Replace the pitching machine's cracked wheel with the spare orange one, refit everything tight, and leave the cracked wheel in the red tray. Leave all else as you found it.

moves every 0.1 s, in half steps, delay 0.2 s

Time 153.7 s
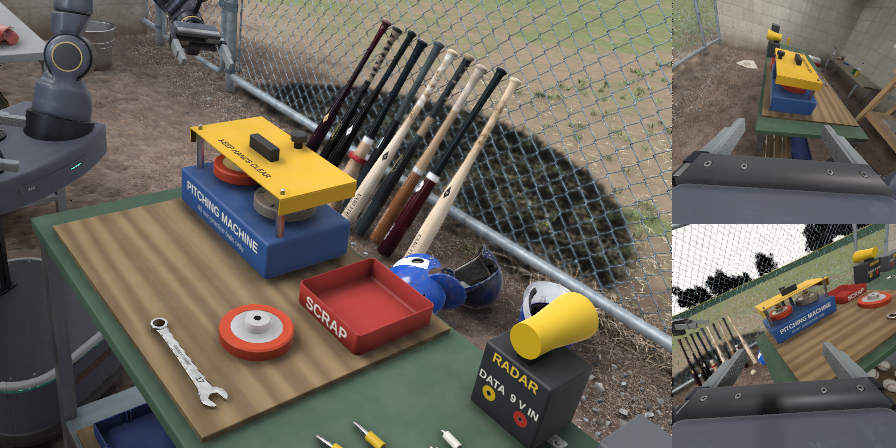C530 R372636533594517529524529407110e301555543 L436628649544537418416485449110e352555684

hold
R500494500e500494500 L498494500
R500480500e500480500 L498480500e500480500
R498462500e500464502 L498462500e500464500
R498452500e498456506 L500452500e498456500
R498448500e497454510 L500446500e494456500
R500452500e499456508 L500452500e496458500
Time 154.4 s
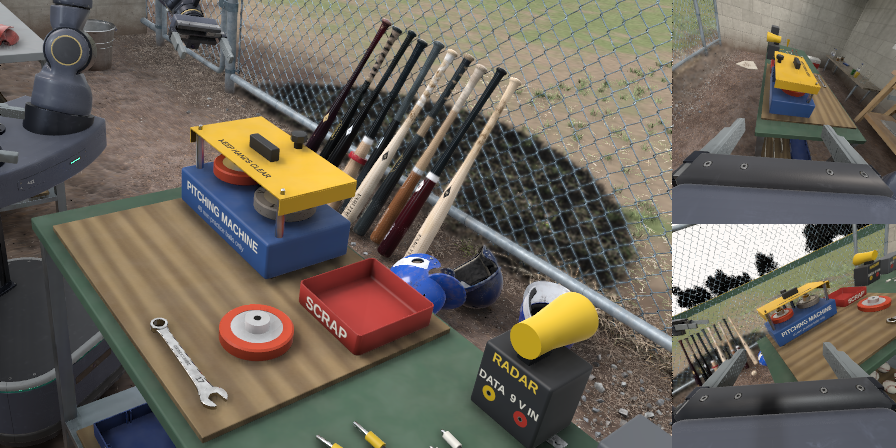C530 R372628533594517529524529407110e300549545 L436620649544537418416485449110e352549684

R500462500e502460494 L498462500e504458500
R498478500e505470482 L498478500e510466501
Re503488486
hold
hold
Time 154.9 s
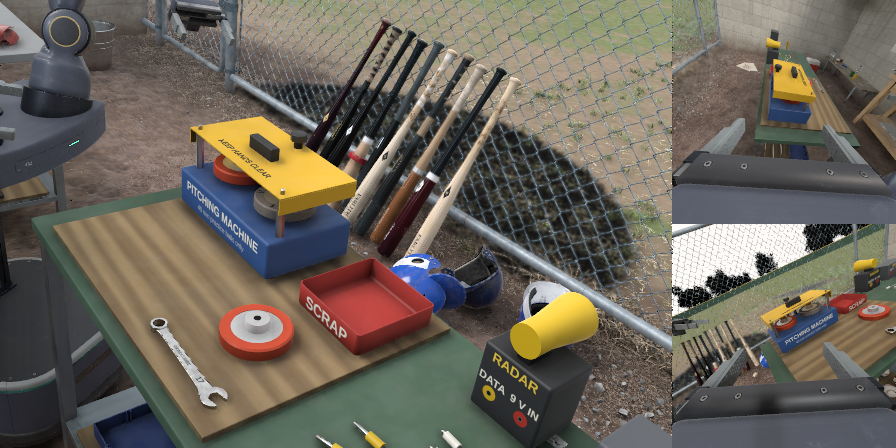C530 R372621532594517529524529407110e301540543 L435613649544537418416485449110e353540685

R500498500
hold
B501502496
B504507486
B509514472
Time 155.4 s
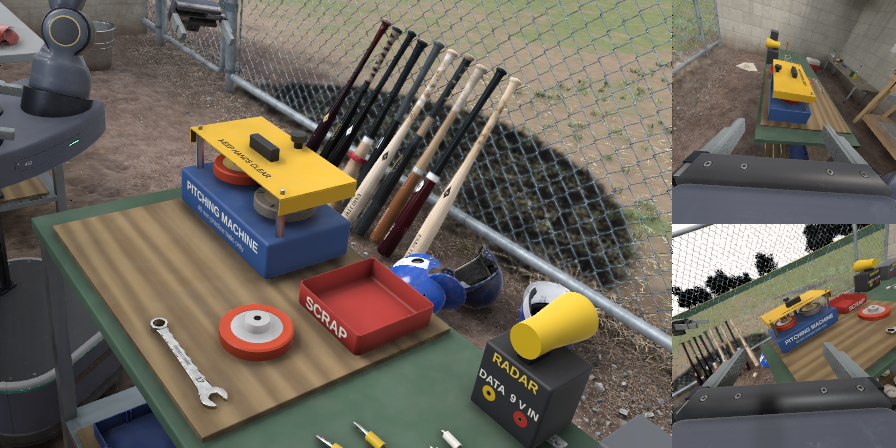C530 R372621532594517529524529407110e301540544 L436613649543537418415485449110e353540685

B513520459
B517526448
L502500502 B520530439
B523534431
B525536425
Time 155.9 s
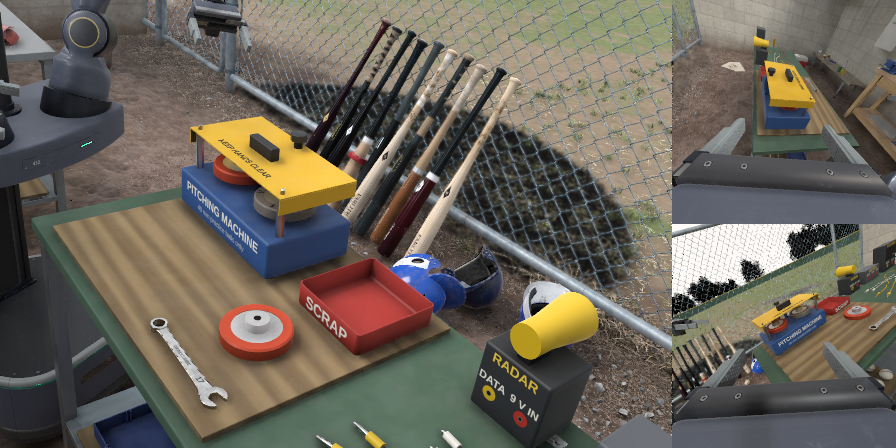C530 R369621532598517514509529405110e300540554 L450613637530537412408485463110e374540685

B526537424
B526536424
B523534429
B521531435
B518527444
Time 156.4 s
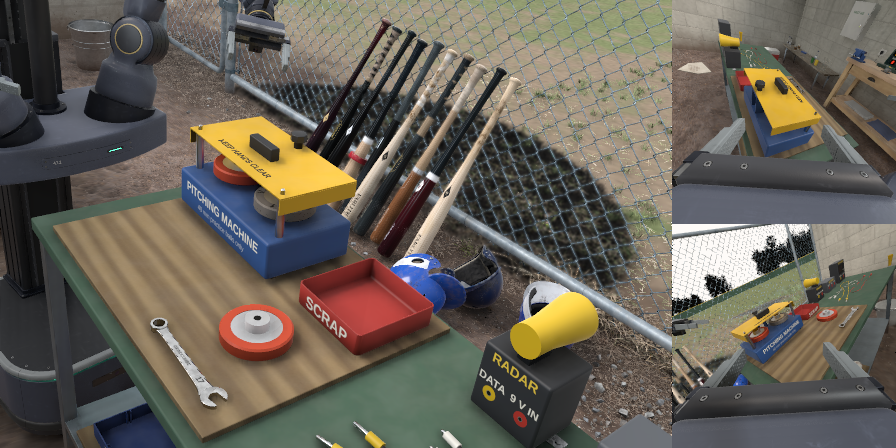C530 R364621533597517484480529406110e304540573 L472613609502537407401485492110e411540679

B515522455
B510515468
B506509482
hold
hold
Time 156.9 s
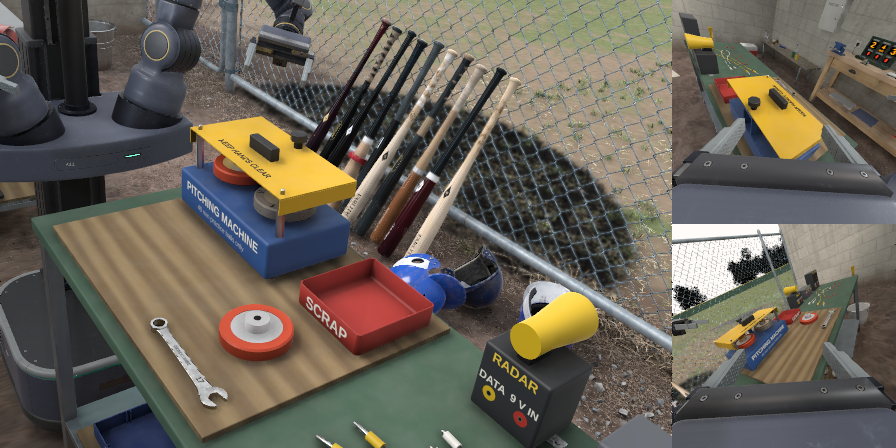C530 R362621533595517472468529410110e308540582 L479613595491537407401485504110e429540671

hold
hold
hold
R521528490509494511460 L494498494502518478460
R545558481516488525460 L487496489502538454460
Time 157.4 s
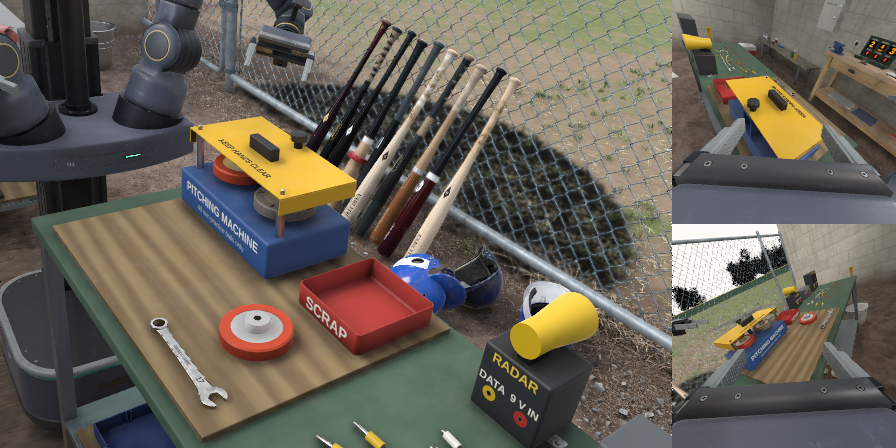C530 R362622533595518473469529410110e308540582 L479613595490537408401487505110e429540671

R562572473519486535460 L485496483502550442460
R570574471517488539500 L483498483501554436500
R578566470513492539460 L483496487499560434460
R586558469507494540460 L485496487495564432461
R596546473501500538472 L487498489491568431500
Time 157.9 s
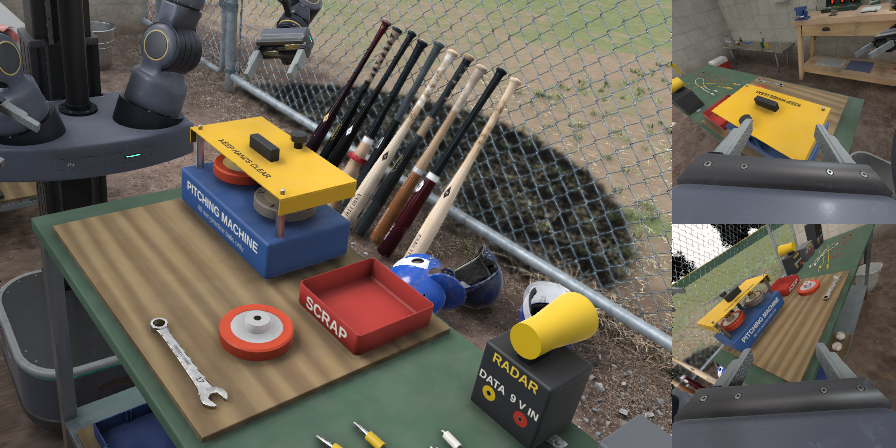C530 R380640526586550488468532411069e305544569 L474612591471549418423539551070e433541670

R605534478497504534500 L487500489489574429500
R613518485492508531500 L491500491487580429500
R618504493488510525500 L495502490483580431500
R619488507483512517500 L497504492481582433500
R618476519483514513500 L497504492479586435500
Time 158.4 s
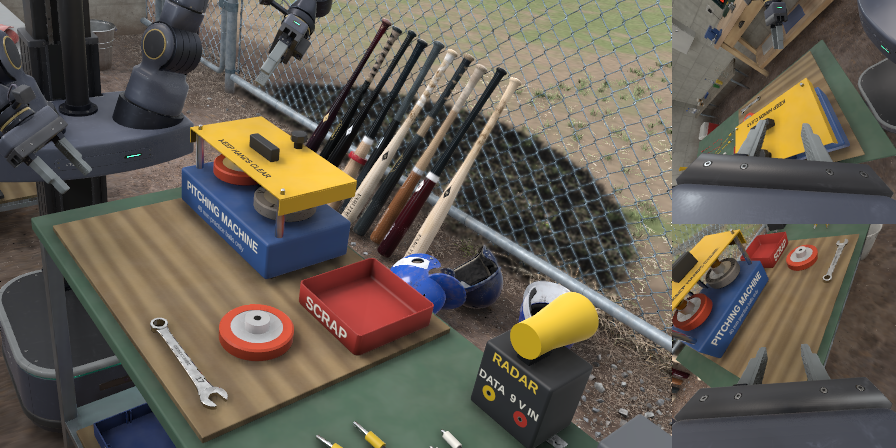C530 R406647521570569482458519411048e316549553 L473613588457563435497571570050e439542666

R611464530483518507500e569518463 L501504492477588438500
R606458542482518501500e578514474 L507506491475590440500
R594456551484518497500e579510488 L509508489476592444500
R583454558486516495500 L511508487476592448500
R569454561485514493500 L515510487476596450500
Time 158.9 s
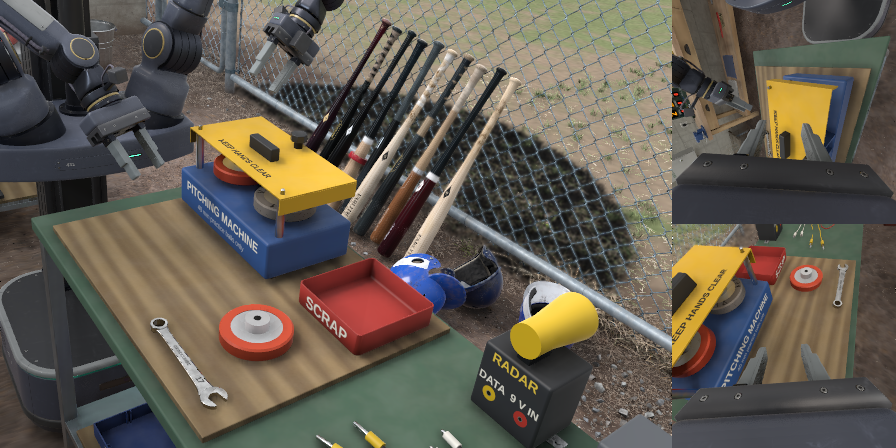C530 R437638531561569460444503417048e335552545 L474615585453579461582555514050e446543660

R555456560487514491500 L519510485476596454500
R542462557491512491500 L521512482479596458500
R534466556493512492500 L523514480479598458500
R526470550493510492500 L524514478479598461500
R519474545493508492500 L526512476481596463500
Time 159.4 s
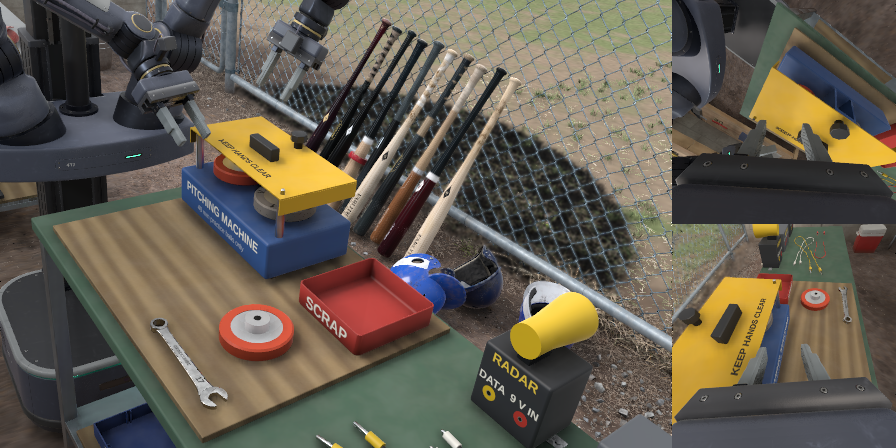C530 R449628545560561448435500424048e352552550 L480618581461590480576519438050e453546651

R510484527 L526512472483596465500
R503494510 L526512470486594469500
R498498500 L526512470488592471500
L526510470492586475500
L524508470494582476500
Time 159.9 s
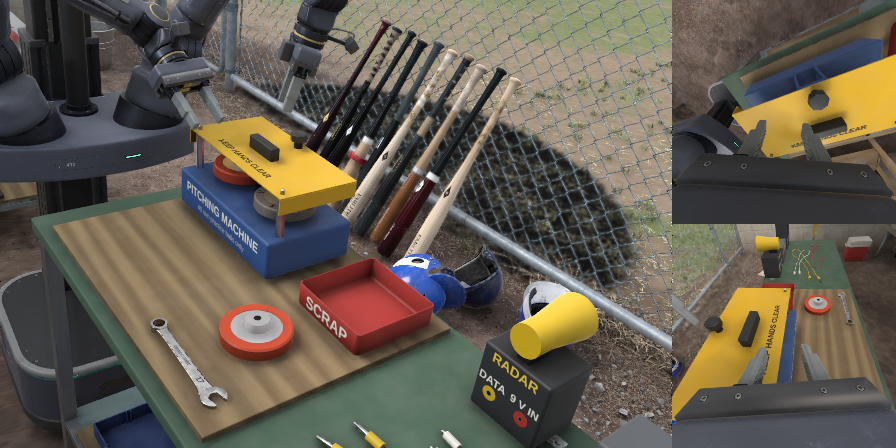C530 R452625551560558444432500427048e357552553 L487622574478597493502494400050e459550643

L522508472494574478500
L520506474496568480500
L518504477499558484500
L514504475499552486500
L512504479499546488500
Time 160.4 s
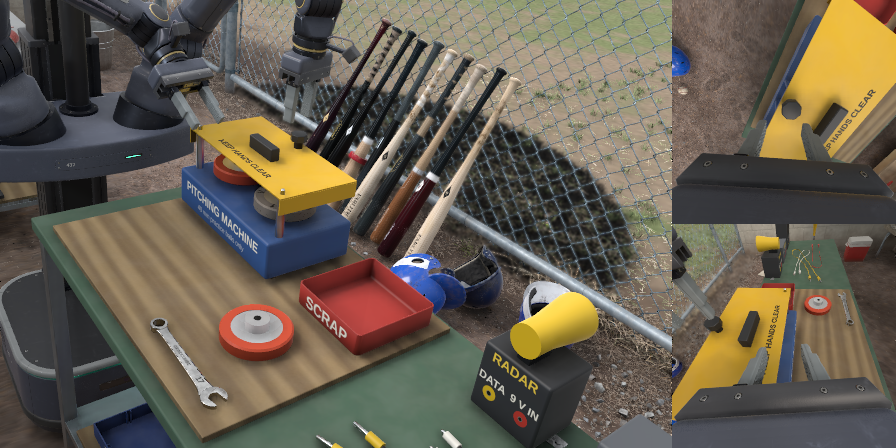C530 R452625551560558445432500426048e356552553 L494624566494600499439496421050e463554636

L507500487501528492500
hold
hold
hold
L498498502498500500500
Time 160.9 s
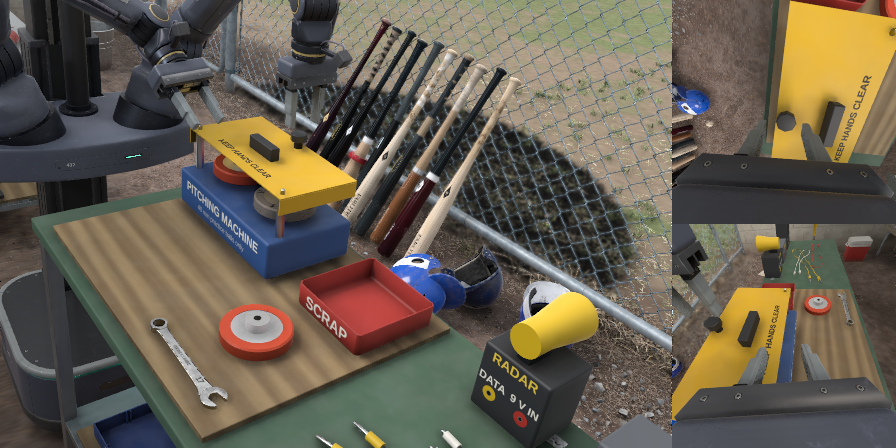C530 R452625551560558445432500426048e356552553 L496625563500600500423500436050e464555634

hold
R496496500 L498498502500500500500
hold
hold
hold
L494520500500504500500
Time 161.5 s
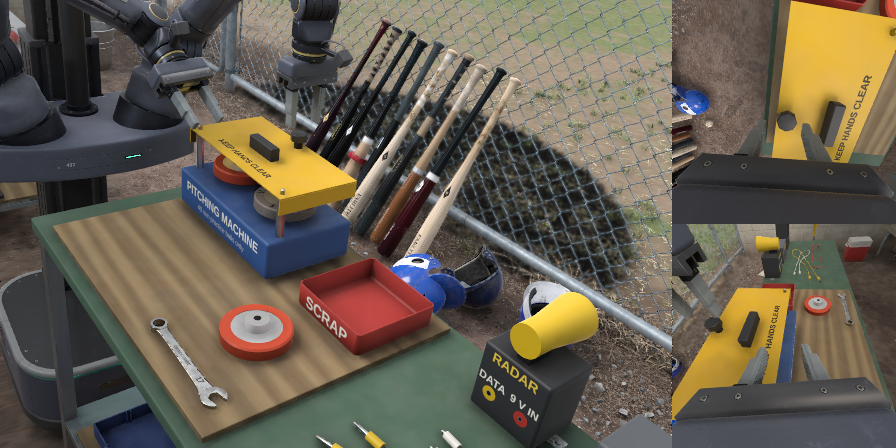C530 R452625551560558445432500426048e356552553 L496625563500600500423500436050e464555634

L492542499500510500500
L494548500500512500500
L496538500500510500500
L496522500
L496510500
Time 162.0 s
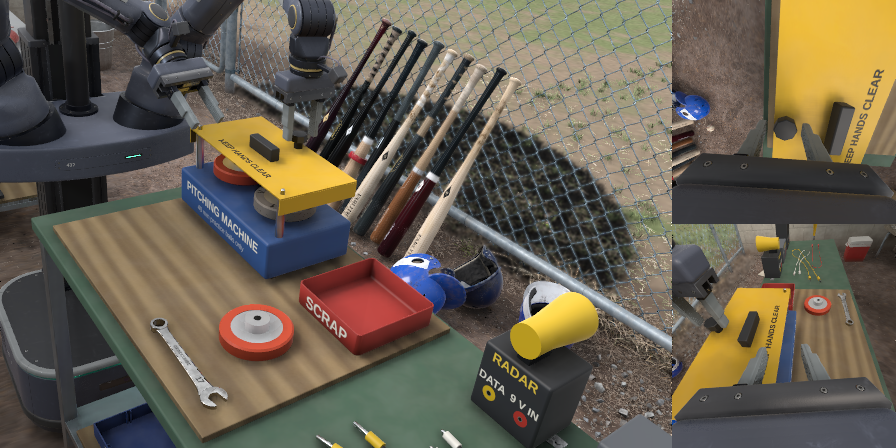C530 R452625551560558445432500426048e356552553 L495634563500600500419500442050e466556633

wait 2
L498498500500500500460
L498498500500500500460
L498498500500500500460
hold
L496498502500500498461
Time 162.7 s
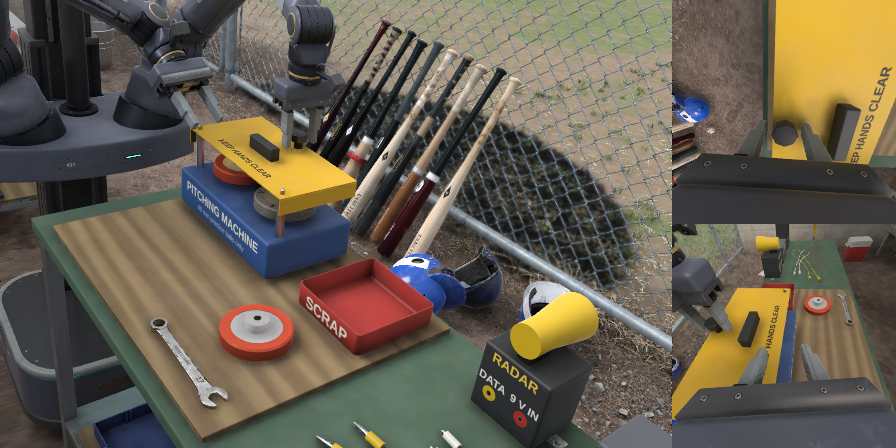C530 R452625551560558445432500426048e356552553 L495635563500600500419500442039e466557633

L498498502500500498500
hold
hold
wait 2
L498498502500456500500
L498498502500412500500
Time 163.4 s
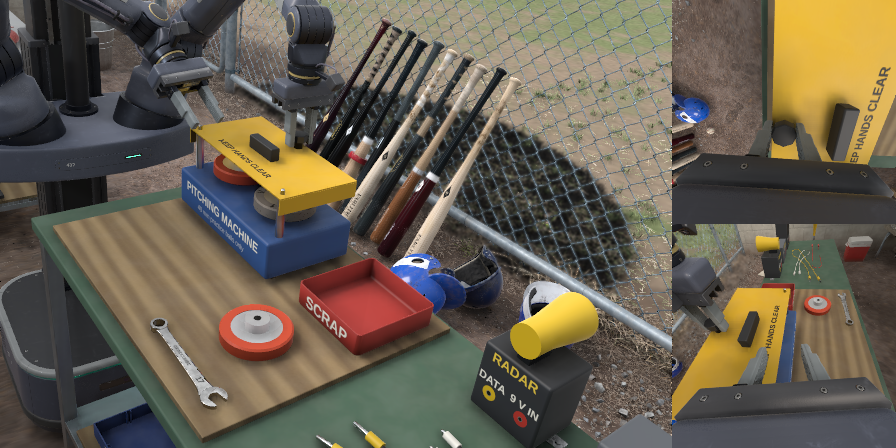C530 R452625551560558445432500426048e356552553 L495635563500600500420500440032e466557633

L498496502500390500500
L498496502500390500500
L498496502500392500500
L498496502500392500500
L498496500500390500500
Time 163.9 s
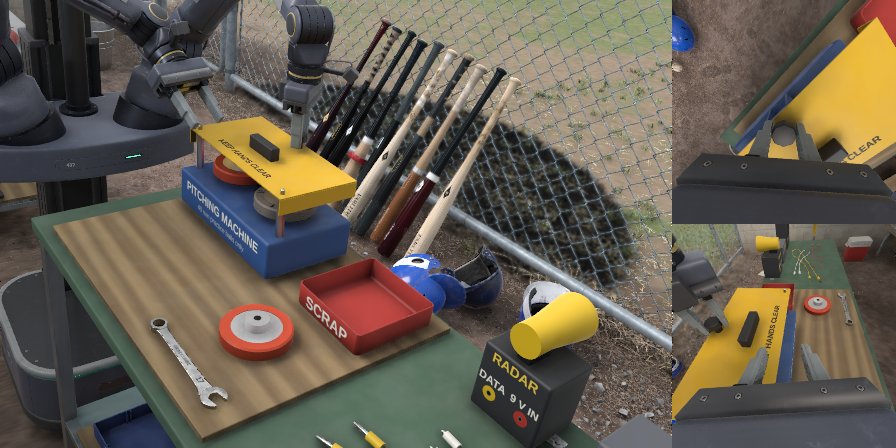C530 R452625551560558445432500426048e356552553 L495635563500600500495500400032e462554631

L496496500500390500500
L496496500500388500500
L496496500500392500500
L496496500500394500500
L498496500500394500500
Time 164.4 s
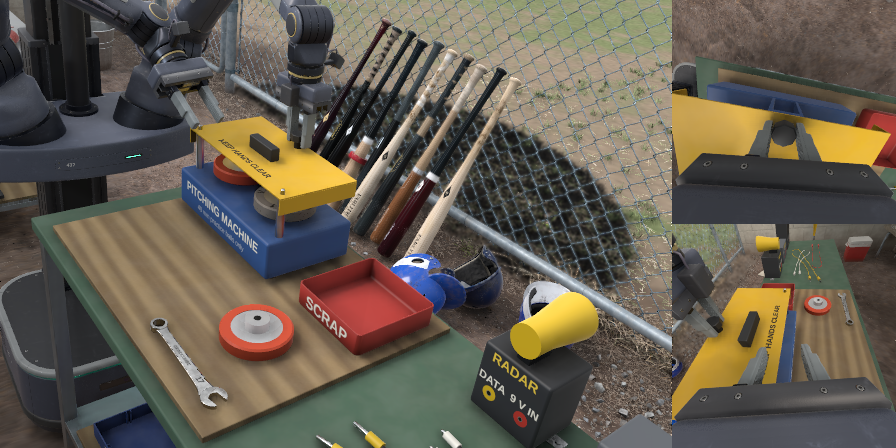C530 R452625551560558445432500426048e356552553 L495635563500600500587500450032e458552629

L498496500500390500500
L498496500500392500500
L498496500500392500500
L498496500500390500500
L498496500500392500500
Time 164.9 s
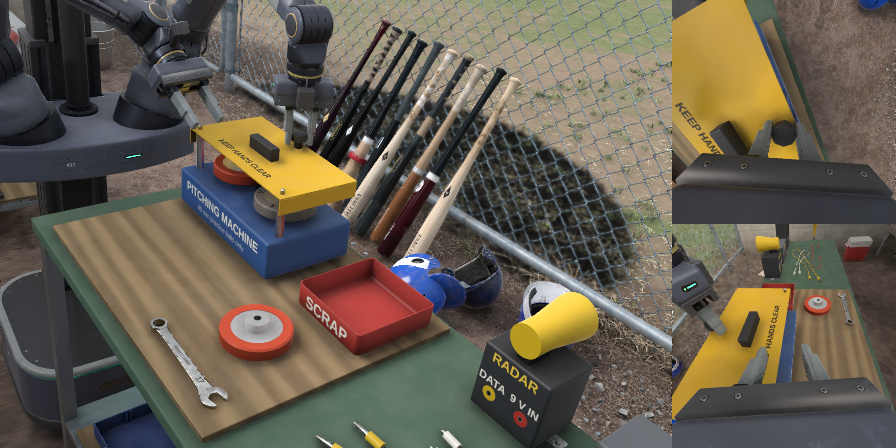C530 R452625551560558445432500426048e356552553 L495635563500600500589500545032e454551625

L498496500500390500500
L498496500500392500500
L498496500500390500500
L498496500500392500500
L498496500500390500500
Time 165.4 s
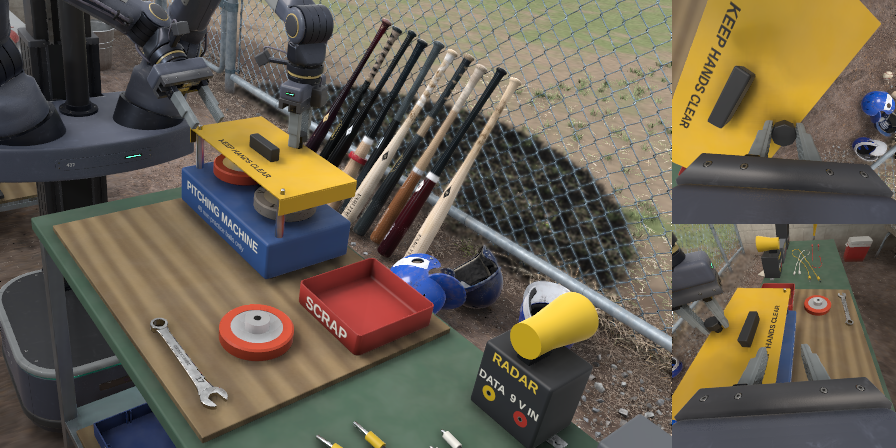C530 R452625551560558445432500426048e356552553 L495635563500600500521500598032e449550622

L498496500500392500500
L498496500500392500500
L498496500500390500500
L498496502500390500500
L498496502500392500500
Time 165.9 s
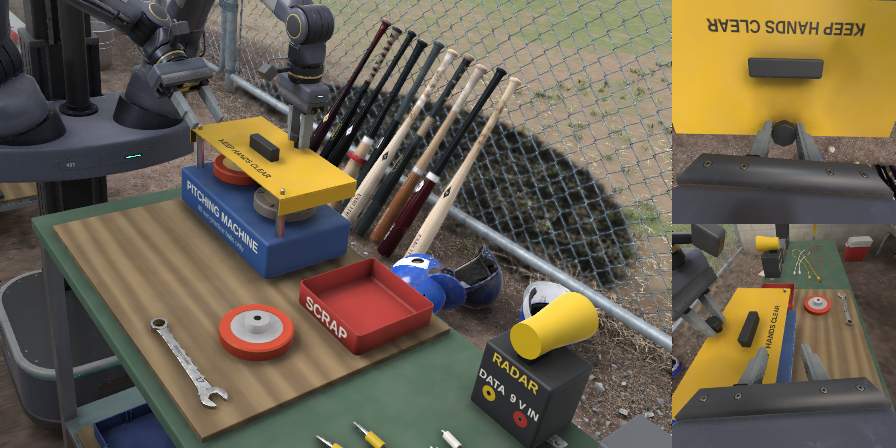C530 R452625551560558445432500426048e356552553 L495635563500600500422500562032e444550617

L498496502500392500500
L498496502500390500500
L498496502502392500500e471506468
L498496502502390500500
L498496502500400500510
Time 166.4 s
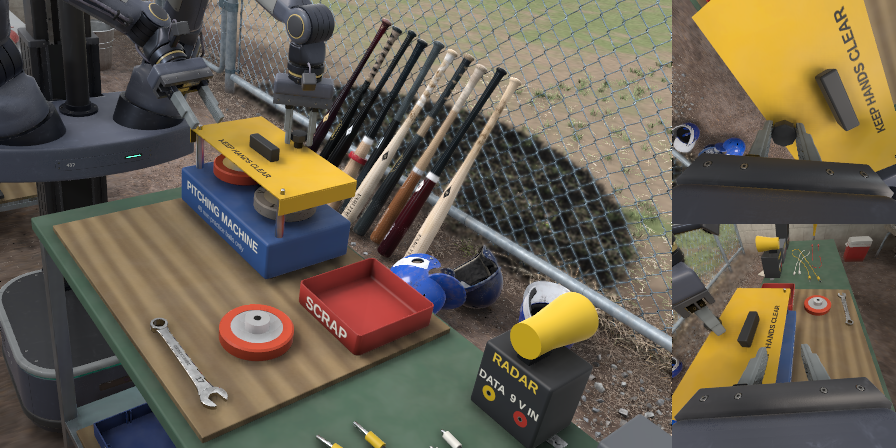C530 R452625551560558445432500426048e356552553 L495635563500600500402500478032e438550611

L498496502500436500500
hold
hold
L498500500500508500500
L498500500500544500500
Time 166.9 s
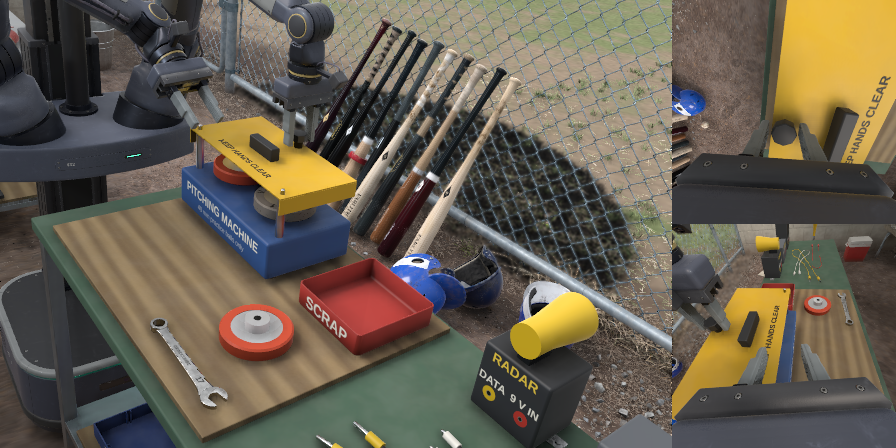C530 R452625551560558445432500426048e356552553 L495635563500600500423500436042e435551607

L498498502500584500500
L498498502500604500500
L498498502500608500500
L498498500500608500500
L498498500500610500500
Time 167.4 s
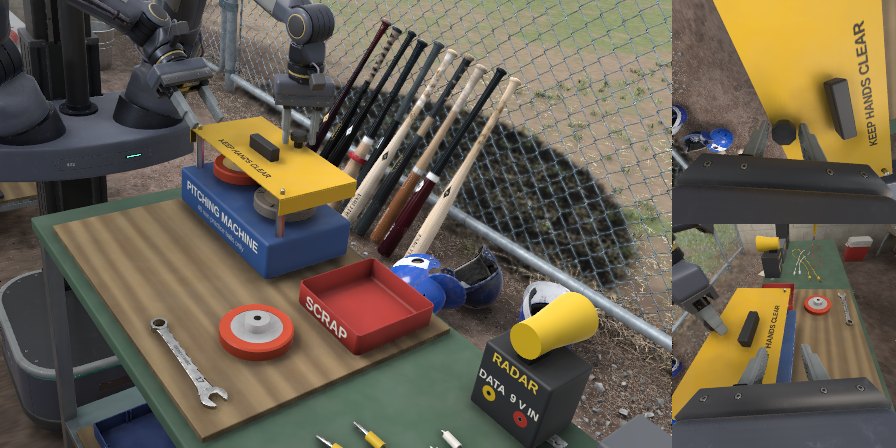C530 R452625551560558445432500426048e356552553 L495635563500600500400500499042e439550612

L498498500498606500500
L498498502498608500500
L498498502500608500500
L498498500500610500500
L498498500500606500500
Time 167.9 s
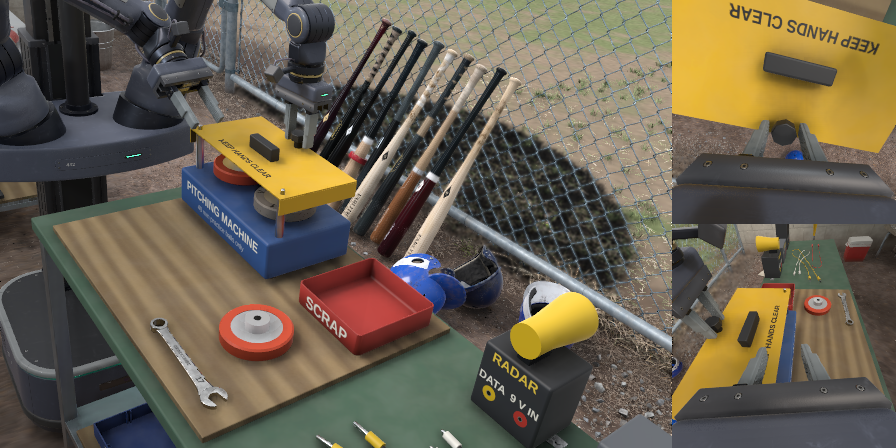C530 R452625551560558445432500426048e356552553 L495635563500600500446500584042e445549618

L498498502500608500500
L496498502500608500500
L498498500500610500500
L498498500500608500500
L498498500500608500500
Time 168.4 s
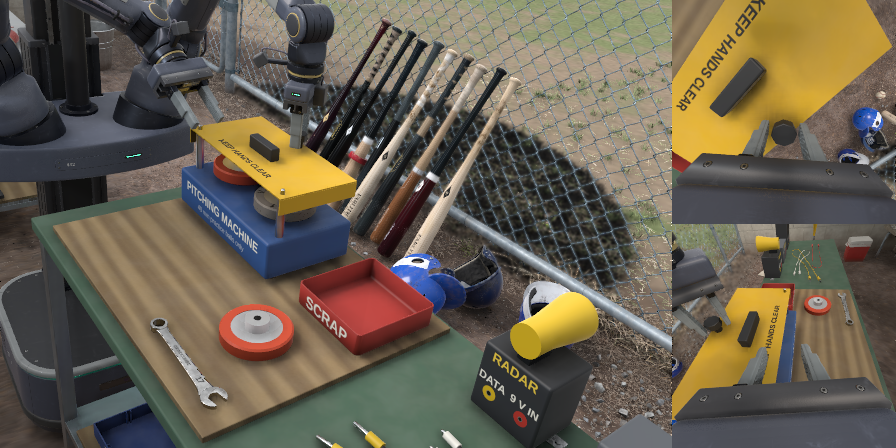C530 R452625551560558445432500426048e356552553 L495635563500600500540500592042e451550622

L498498502500606500500
L498500502500608500500
L498500502500608500500
L498498500500608500500
L498498500500608500500
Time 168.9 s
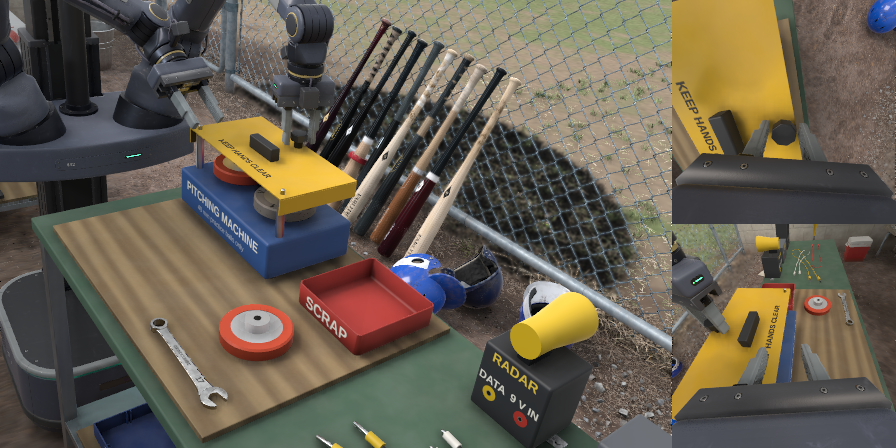C530 R452625551560558445432500426048e356552553 L495635563500600500600500507042e455551626

L498498500500610500500
L498498502500610500500
L498498502500608500500
L498498500500608500500
L496498500500610500500
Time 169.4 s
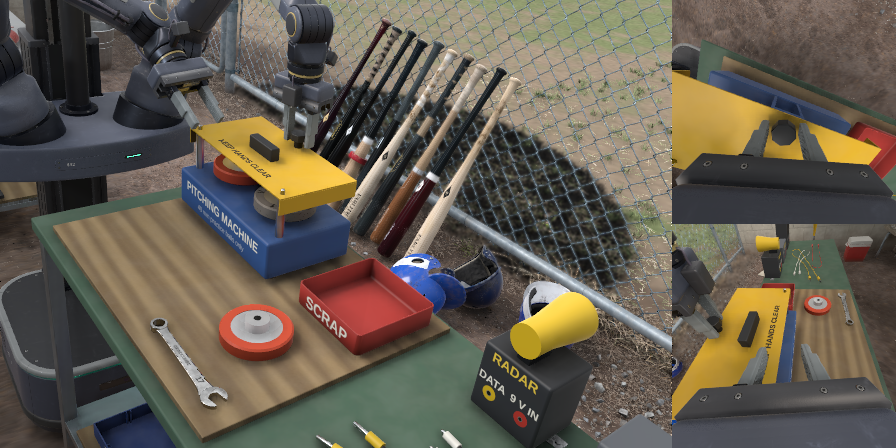C530 R452625551560558445432500426048e356552553 L495635563500600500568500427042e459553629

L496498500498610500500
L498498502500608500500
L498498502500606500500
L498498500500608500500
L498498500500610500500
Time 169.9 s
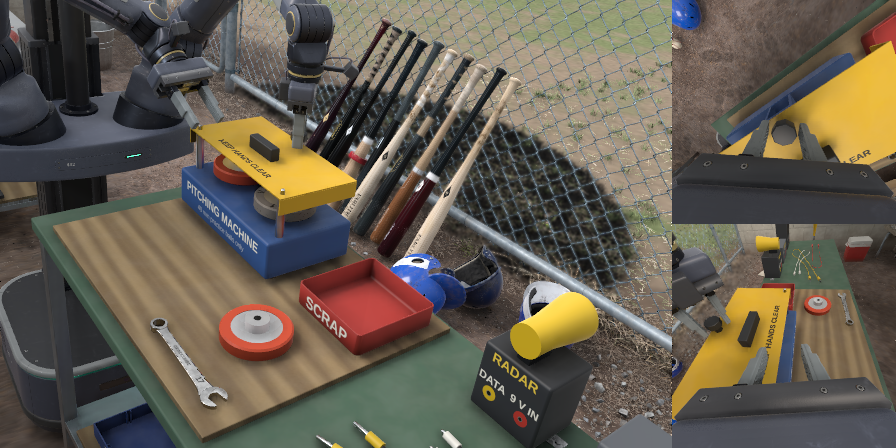C530 R452625551560558445432500426048e356552553 L495635563500600500476500403042e463555632

L498498500500600500500
L498498500500564500500
hold
L498498500500504500500
L498500502500500500460
